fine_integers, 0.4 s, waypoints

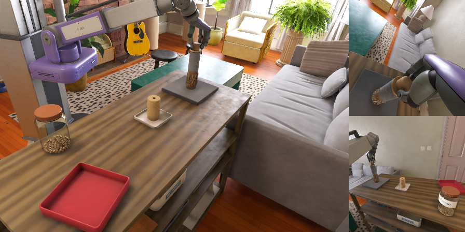R 755 -79 233, 1 0 -100, 66 75 1, 29, tips 15 24 122, 21 70 123, 3 67 124, -13 61 120, -27 64 108. Base. Camera 841 -1162 568, -12 82 -56, 98 19 7
75530,-7923,23284,10974,29358,81,2872,1453,2438,12216,2082,6962,12298,305,6658,12368,-1251,6135,11955,-2735,6399,10753,0,0,0

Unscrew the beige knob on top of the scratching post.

75492,-7970,23164,18314,25476,-31,3891,1471,1862,12213,2084,7508,12304,335,7411,12368,-1252,6984,11956,-2739,7146,10753,19,40,-2
